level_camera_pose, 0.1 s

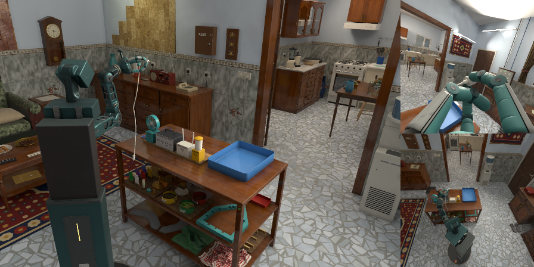R -315 275 1723, 95 -25 18, 24 25 -94, 20, tips 0 30 107, 11 6 149, -11 6 150. Base. Camera 1040, 1 39 92, 100 -3 0
R421569681595475518524525406020t500500500i500500500m500500500 B500500500

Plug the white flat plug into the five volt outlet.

R421569680595475518524525406023i477486482m524486482 B501500499
